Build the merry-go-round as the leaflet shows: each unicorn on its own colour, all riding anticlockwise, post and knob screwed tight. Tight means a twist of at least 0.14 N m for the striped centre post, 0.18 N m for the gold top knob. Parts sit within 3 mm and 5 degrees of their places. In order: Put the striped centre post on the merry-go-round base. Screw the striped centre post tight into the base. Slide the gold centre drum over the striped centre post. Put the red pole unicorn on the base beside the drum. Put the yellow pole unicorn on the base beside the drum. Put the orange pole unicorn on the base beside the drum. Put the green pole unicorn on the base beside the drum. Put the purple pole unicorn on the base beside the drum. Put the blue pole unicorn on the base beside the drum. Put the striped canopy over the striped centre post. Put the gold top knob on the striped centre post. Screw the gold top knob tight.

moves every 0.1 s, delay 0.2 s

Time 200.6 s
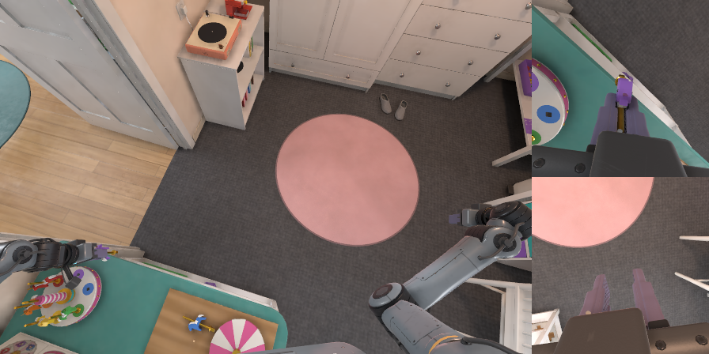C569 R660684287521597516597482481030e577649227 L342710254504600504583494555012e358586204 E494569

L454499475497457501500
L458501476497461502500
L465503479498468502500
L477503483499479501500
L487502489499490501500
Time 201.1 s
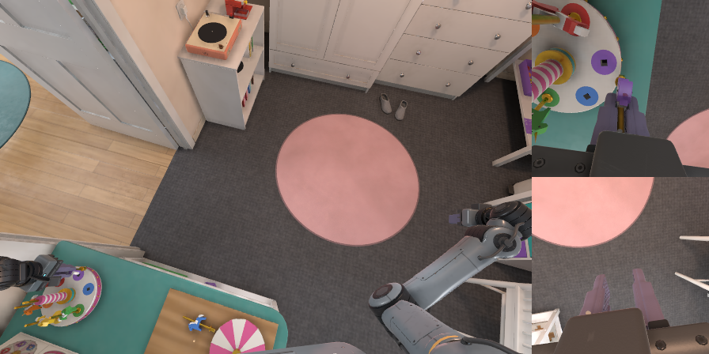C569 R660684287521597516597482481030e577649227 L321711242501600501531499595012e359589203 E494569

L495502495499496501500
hold
hold
hold
hold
hold
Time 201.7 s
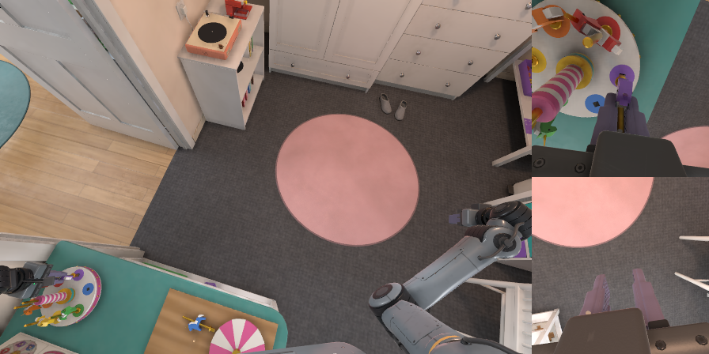C569 R660684287521597516597482481030e577649227 L318712239500600500521500598012e359590203 E494569

L499500500
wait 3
L500500501
L501501501
L502503501
L501504500
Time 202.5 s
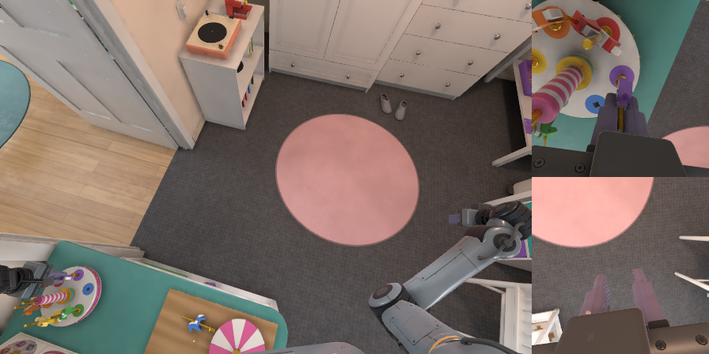C569 R660684287521597516597482481030e577649227 L318712239500600500521500598012e359590204 E494569

L500504500
L500505500
L500505500
L500505500
L500505500
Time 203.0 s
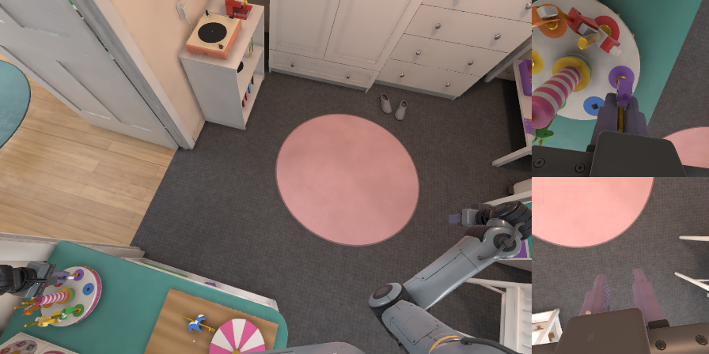C569 R660684287521597516597482481030e577649227 L318715239500600500521500598012e360593204 E494569

L500505500
L500505500
L500505500
L500505500
L500505500
